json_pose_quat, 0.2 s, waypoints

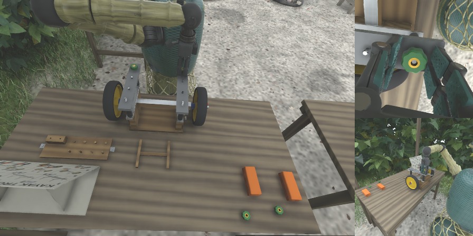R 488 -147 260, 0 0 -100, -85 52 0, 44. Base. Camera 1063 -436 768, -51 26 -82, 35 93 8
{"arm": {"position": [0.488, -0.147, 0.260], "rotation": [0.002, 0.489, -0.872, 0.002], "gripper": 0.044}, "base": [0.000, 0.000, 0.000]}

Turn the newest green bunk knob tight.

{"arm": {"position": [0.488, -0.148, 0.260], "rotation": [0.003, 0.805, -0.593, 0.002]}}
